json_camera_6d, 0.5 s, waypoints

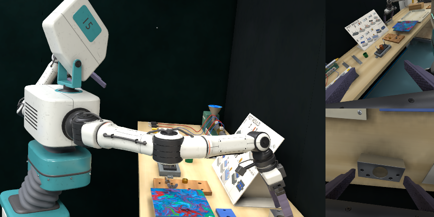R 392 336 1227, 38 91 18, 0 -19 98, 128. L -334 -95 1844, 73 61 -31, -59 32 -74, 128. Base. Camera 1493, 8 -98 -19
{"right": {"position": [0.392, 0.336, 1.227], "rotation": [-0.925, 0.373, 0.075, 0.001, -0.194, 0.981], "gripper": 0.128}, "left": {"position": [-0.334, -0.095, 1.844], "rotation": [0.352, -0.722, -0.596, -0.590, 0.324, -0.740], "gripper": 0.128}, "base": [0.000, 0.000, 0.000]}

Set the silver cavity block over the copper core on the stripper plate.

{"right": {"position": [0.389, 0.365, 1.232], "rotation": [-0.925, 0.373, 0.075, 0.002, -0.195, 0.981], "gripper": 0.128}, "left": {"position": [-0.334, -0.095, 1.844], "rotation": [0.352, -0.722, -0.596, -0.590, 0.324, -0.740], "gripper": 0.128}, "base": [0.000, 0.000, 0.000]}
